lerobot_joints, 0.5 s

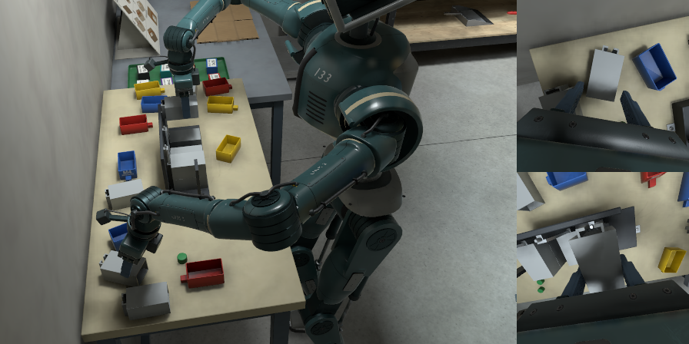R joints 103 57 -105 114 -85 83 57, 415 -240 1051, 0 0 -100, -1 -100 0, 55. L joints 91 39 -113 85 85 -50 -156, 578 196 947, 30 -14 -94, -43 -90 -1, 68. Torso joints 479. Base. Camera 431 971 1875, -14 -73 -67, -98 18 0
{"right_j1.pos": 102.9, "right_j2.pos": 57.0, "right_j3.pos": -104.6, "right_j4.pos": 114.4, "right_j5.pos": -85.2, "right_j6.pos": 83.3, "right_j7.pos": 56.8, "right_grip.pos": 50, "left_j1.pos": 91.4, "left_j2.pos": 38.8, "left_j3.pos": -112.7, "left_j4.pos": 84.7, "left_j5.pos": 84.7, "left_j6.pos": -50.3, "left_j7.pos": -156.4, "left_grip.pos": 61, "t1.pos": 478.7, "forward.pos": 0.0, "left.pos": 0.0, "turn_left.pos": 0.0}

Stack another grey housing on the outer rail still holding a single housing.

{"right_j1.pos": 97.3, "right_j2.pos": 55.7, "right_j3.pos": -110.2, "right_j4.pos": 113.4, "right_j5.pos": -92.0, "right_j6.pos": 74.9, "right_j7.pos": 57.8, "right_grip.pos": 41, "left_j1.pos": 87.4, "left_j2.pos": 36.9, "left_j3.pos": -113.1, "left_j4.pos": 81.3, "left_j5.pos": 83.0, "left_j6.pos": -47.1, "left_j7.pos": -156.5, "left_grip.pos": 61, "t1.pos": 478.0, "forward.pos": -0.1, "left.pos": 0.0, "turn_left.pos": 0.0}
